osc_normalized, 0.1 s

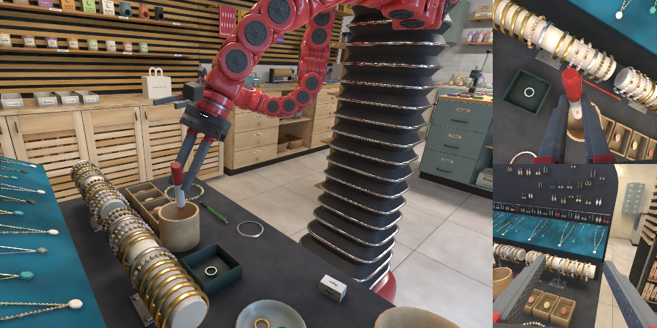R 655 -276 252, 96 29 -7, 29 -96 -1, 80. L 800 79 169, 48 -1 -88, 48 -84 27, 16. Camera 1012 511 385, -61 -71 -36, -77 64 4

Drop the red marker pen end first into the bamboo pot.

[0.000, 0.000, 0.000, 0.000, 0.000, 0.000, -1.00, -0.003, -0.052, -0.003, 0.068, -0.023, -0.075, 0.99]
